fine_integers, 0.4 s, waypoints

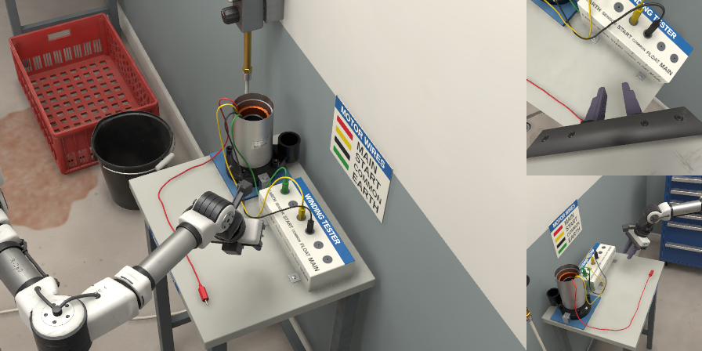R 768 -41 111, 37 29 -88, 87 -44 22, 28. Camera 549 -1136 1547, 15 66 -74, 98 -19 2
76761,-4130,11149,-25187,-16463,-7496,2835

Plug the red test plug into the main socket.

70943,-4938,10112,-24937,-21094,-2260,2835
